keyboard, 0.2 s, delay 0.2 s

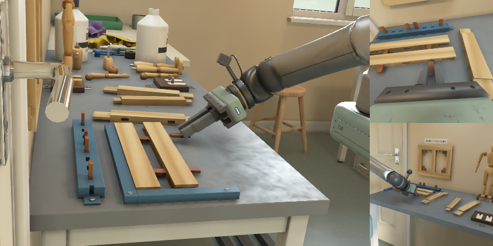R 32 314 888, -80 57 -21, -25 2 97, 15. Camera 1121, 3 32 95, 100 -9 0

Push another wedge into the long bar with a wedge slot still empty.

> x15
